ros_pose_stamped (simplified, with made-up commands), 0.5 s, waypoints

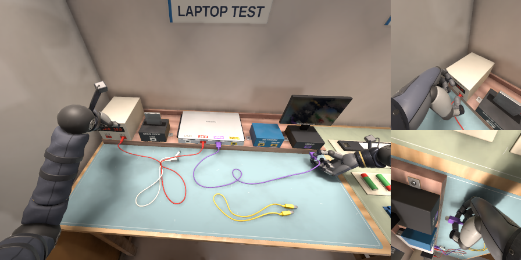R 552 -469 868, 41 91 -9, -8 -6 -99, 1, tips 17 35 106, 18 56 108, 6 45 63, -11 43 56, -22 42 51. L 577 333 1010, 51 -27 -82, -48 -88 0, 16, tips 17 -26 106, 17 -69 108, 6 -44 74, -10 -40 66, -21 -39 60. Base. Camera 133 3 1405, 72 2 -69, 3 -100 0
right_pose: {position: {x: 0.5524, y: -0.4688, z: 0.8681}, orientation: {x: -0.717, y: 0.175, z: -0.127, w: 0.662}}
right_gripper: {position: 0.0009}
right_thumb: {thumb_x: 0.0173, thumb_y: 0.0347, thumb_z: 0.1062}
right_index: {index_x: 0.0185, index_y: 0.0565, index_z: 0.1082}
right_middle: {middle_x: 0.0064, middle_y: 0.0446, middle_z: 0.0628}
right_ring: {ring_x: -0.0105, ring_y: 0.0432, ring_z: 0.0555}
right_little: {little_x: -0.0220, little_y: 0.0417, little_z: 0.0507}
left_pose: {position: {x: 0.5766, y: 0.3327, z: 1.0100}, orientation: {x: 0.924, y: -0.236, z: 0.293, w: 0.073}}
left_gripper: {position: 0.0157}
left_thumb: {thumb_x: 0.0170, thumb_y: -0.0255, thumb_z: 0.1059}
left_index: {index_x: 0.0171, index_y: -0.0688, index_z: 0.1075}
left_middle: {middle_x: 0.0062, middle_y: -0.0436, middle_z: 0.0742}
left_ring: {ring_x: -0.0098, ring_y: -0.0402, ring_z: 0.0660}
left_little: {little_x: -0.0211, little_y: -0.0387, little_z: 0.0600}
base: {forward: 0.0000, left: 0.0000, turn_left: 0.000}

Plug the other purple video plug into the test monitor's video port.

right_pose: {position: {x: 0.5623, y: -0.4687, z: 0.8687}, orientation: {x: -0.719, y: 0.176, z: -0.135, w: 0.659}}
right_gripper: {position: 0.0004}
right_thumb: {thumb_x: 0.0183, thumb_y: 0.0437, thumb_z: 0.1021}
right_index: {index_x: 0.0204, index_y: 0.0475, index_z: 0.1028}
right_middle: {middle_x: 0.0064, middle_y: 0.0447, middle_z: 0.0627}
right_ring: {ring_x: -0.0103, ring_y: 0.0427, ring_z: 0.0557}
right_little: {little_x: -0.0214, little_y: 0.0412, little_z: 0.0510}
left_pose: {position: {x: 0.5764, y: 0.3326, z: 1.0102}, orientation: {x: 0.924, y: -0.236, z: 0.294, w: 0.073}}
left_gripper: {position: 0.0160}
left_index: {index_x: 0.0173, index_y: -0.0693, index_z: 0.1075}
left_middle: {middle_x: 0.0062, middle_y: -0.0436, middle_z: 0.0734}
left_ring: {ring_x: -0.0099, ring_y: -0.0401, ring_z: 0.0657}
left_little: {little_x: -0.0209, little_y: -0.0388, little_z: 0.0600}
base: {forward: -0.0001, left: 0.0000, turn_left: 0.000}
